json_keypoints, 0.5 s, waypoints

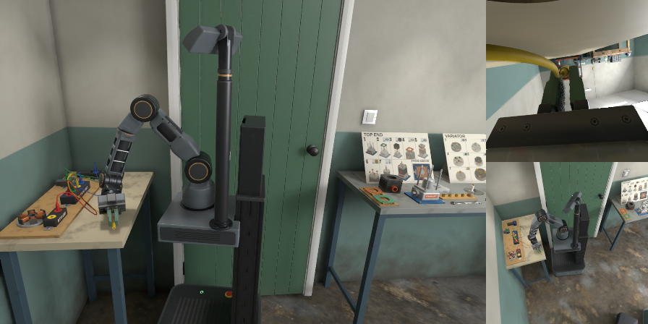R 340 208 37, -38 76 -53, -89 -45 -1, 11. Base. Camera -180 1186 631, 4 -95 -32, -100 -6 5
{"arm": {"points": [385.4, 116.9, 101.1, 353.8, 214.8, 37.4, 326.5, 201.1, 37.3]}, "base": [0.0, 0.0, 0.000]}

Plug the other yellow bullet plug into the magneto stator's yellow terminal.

{"arm": {"points": [430.7, 174.1, 199.4, 418.4, 225.8, 91.3, 401.0, 215.2, 90.1]}}
